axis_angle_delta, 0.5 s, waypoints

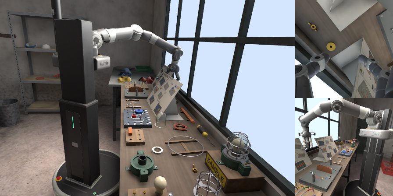R 582 -462 168, 1 12 -99, 14 98 12, 68, tips 0 -47 176, 30 122 159, 0 45 178, -30 125 157. Base. Camera -964 -795 531, 89 32 -32, 35 -93 6

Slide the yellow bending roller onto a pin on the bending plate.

position: -6.9 -6.4 -9.6; rotation: -0.29 -0.32 -0.90 13.9; gripper: 6.9; thumb: 0.0 0.0 0.0; index: 0.0 0.3 -0.3; middle: 0.0 0.0 0.0; ring: 0.0 0.0 0.0
base: 0.0 0.0 0.0
